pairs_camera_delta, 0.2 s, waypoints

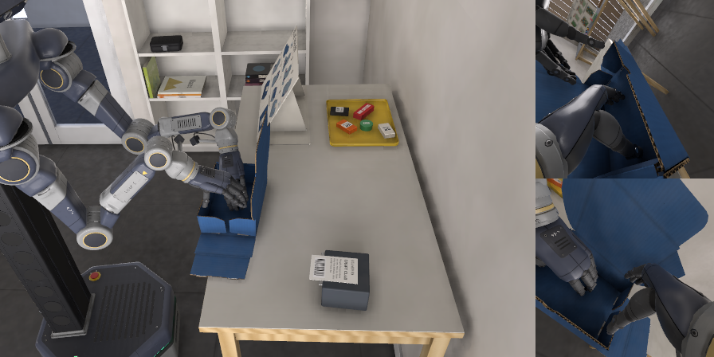R -120 62 1262, 19 74 65, 98 -16 -10, 96, tips 15 -9 124, 21 103 125, 4 103 125, -13 103 122, -28 100 105. L -101 50 1417, 26 75 60, 5 -63 77, 96, tips 16 13 122, 21 -103 125, 4 -107 125, -13 -107 122, -28 -104 102. Base. Camera 1768, -5 -76 -65

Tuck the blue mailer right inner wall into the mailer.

R: position x=-15 y=+19 z=-28 rotation rx=+0.5 ry=+1.9 rz=-9.1 grip=-22 thumb thumb_x=+0 thumb_y=+12 thumb_z=+1 index index_x=+0 index_y=-13 index_z=+0 middle middle_x=+0 middle_y=-13 middle_z=+1 ring ring_x=+0 ring_y=-12 ring_z=+0 little little_x=+0 little_y=-11 little_z=+4 | L: position x=-2 y=+10 z=+9 rotation rx=+0.5 ry=-0.3 rz=+0.6 grip=-8 thumb thumb_x=+3 thumb_y=-5 thumb_z=+1 index index_x=+2 index_y=+12 index_z=+2 middle middle_x=+0 middle_y=+0 middle_z=+0 ring ring_x=+0 ring_y=+0 ring_z=+0 little little_x=+0 little_y=+0 little_z=+0 | base forward=+0 left=+0 turn_left=+0.0
